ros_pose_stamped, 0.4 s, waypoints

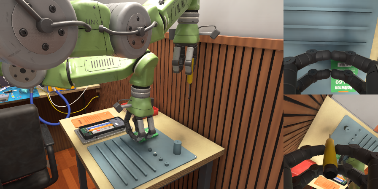R 624 -86 1061, 0 0 -100, -89 -46 0, 11, tips 18 -14 130, 18 13 130, -18 6 129, -18 -6 129. L 494 -15 852, -7 2 -100, 14 99 1, 0, tips 18 7 130, 18 -7 130, -18 -8 130, -18 8 131. Base. Camera 116 -478 1218, 61 72 -34, 76 -65 0
right_pose: {position: {x: 0.6244, y: -0.0858, z: 1.0612}, orientation: {x: 0.854, y: -0.520, z: -0.002, w: 0.001}}
right_gripper: {position: 0.0110}
right_thumb: {thumb_x: 0.0184, thumb_y: -0.0141, thumb_z: 0.1304}
right_index: {index_x: 0.0184, index_y: 0.0130, index_z: 0.1300}
right_middle: {middle_x: -0.0184, middle_y: 0.0058, middle_z: 0.1294}
right_ring: {ring_x: -0.0184, ring_y: -0.0059, ring_z: 0.1295}
left_pose: {position: {x: 0.4935, y: -0.0148, z: 0.8520}, orientation: {x: -0.068, y: -0.997, z: -0.006, w: 0.034}}
left_gripper: {position: 0.0000}
left_thumb: {thumb_x: 0.0181, thumb_y: 0.0066, thumb_z: 0.1300}
left_index: {index_x: 0.0184, index_y: -0.0065, index_z: 0.1302}
left_middle: {middle_x: -0.0184, middle_y: -0.0078, middle_z: 0.1304}
left_ring: {ring_x: -0.0184, ring_y: 0.0080, ring_z: 0.1308}
base: {forward: 0.0000, left: 0.0000, turn_left: 0.000}

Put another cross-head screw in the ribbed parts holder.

right_pose: {position: {x: 0.6244, y: -0.0865, z: 1.0612}, orientation: {x: 0.854, y: -0.520, z: -0.003, w: 0.000}}
right_gripper: {position: 0.0000}
right_thumb: {thumb_x: 0.0184, thumb_y: -0.0059, thumb_z: 0.1261}
right_index: {index_x: 0.0184, index_y: -0.0009, index_z: 0.1222}
right_middle: {middle_x: -0.0184, middle_y: -0.0052, middle_z: 0.1227}
right_ring: {ring_x: -0.0184, ring_y: 0.0052, ring_z: 0.1227}
left_pose: {position: {x: 0.4817, y: -0.0926, z: 0.8499}, orientation: {x: -0.068, y: -0.997, z: -0.003, w: 0.034}}
left_thumb: {thumb_x: 0.0181, thumb_y: 0.0053, thumb_z: 0.1291}
left_index: {index_x: 0.0184, index_y: -0.0047, index_z: 0.1291}
left_middle: {middle_x: -0.0184, middle_y: -0.0057, middle_z: 0.1286}
left_ring: {ring_x: -0.0184, ring_y: 0.0052, ring_z: 0.1290}
base: {forward: 0.0001, left: 0.0000, turn_left: 0.000}
